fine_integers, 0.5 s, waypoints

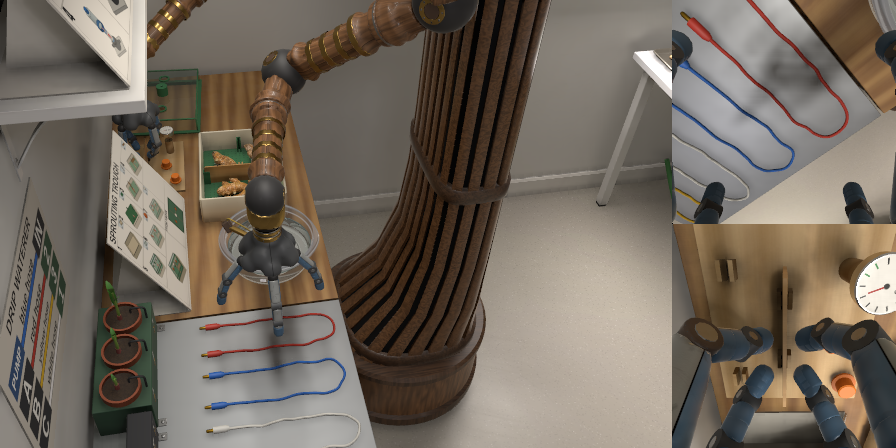R 760 -272 860, 0 -1 -100, -69 73 -1, 35, tips 0 -27 179, 28 0 179, 0 27 179, -28 0 179. L 479 421 944, 0 0 -100, 0 -100 0, 195, tips 0 110 179, 110 0 179, 0 -110 179, -110 0 179. Base. Camera 586 1460 2138, -17 -71 -69, -98 21 2
75957,-27182,85985,11597,-29136,200,3513,0,-2727,17857,2772,8,17882,-23,2745,17923,-2767,-16,17878,47903,42096,94364,-31391,4,35,19540,0,10969,17886,10980,0,17880,-1,-10982,17880,-10982,-1,17880,0,0,0

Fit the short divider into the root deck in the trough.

76017,-27218,84093,11622,-29169,238,3488,0,-2736,17857,2739,10,17884,-22,2757,17920,-2760,-16,17876,47882,42093,94367,-31403,3,39,19540,0,10969,17886,10980,0,17880,-1,-10982,17880,-10984,-1,17878,6,2,2
